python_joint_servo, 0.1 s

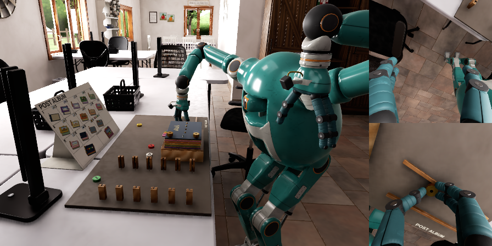R joints 59 107 -56 134 -95 62 -54, 337 -361 778, 0 1 -100, 25 -97 -1, 16, tips 0 -17 145, 12 17 146, -12 16 147. L joints 86 130 -42 120 -55 97 -66, 319 424 1053, 0 0 -100, 0 -100 0, 126, tips 0 75 145, 12 -74 147, -12 -74 147. Torso joints 391. Base. Camera 776 847 1275, -33 -88 -35, -94 35 1
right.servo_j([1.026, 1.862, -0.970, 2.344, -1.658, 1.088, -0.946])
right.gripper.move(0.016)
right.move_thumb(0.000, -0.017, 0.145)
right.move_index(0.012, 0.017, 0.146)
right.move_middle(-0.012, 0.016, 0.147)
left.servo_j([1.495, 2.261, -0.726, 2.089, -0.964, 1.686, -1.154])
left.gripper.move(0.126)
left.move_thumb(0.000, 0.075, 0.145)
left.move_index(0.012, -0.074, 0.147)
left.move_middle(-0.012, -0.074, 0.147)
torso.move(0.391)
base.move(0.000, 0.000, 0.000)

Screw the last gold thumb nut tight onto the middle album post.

right.servo_j([1.026, 1.864, -0.970, 2.346, -1.657, 1.087, -0.945])
right.gripper.move(0.000)
right.move_thumb(0.000, 0.003, 0.136)
right.move_index(0.012, 0.001, 0.141)
right.move_middle(-0.012, 0.000, 0.140)
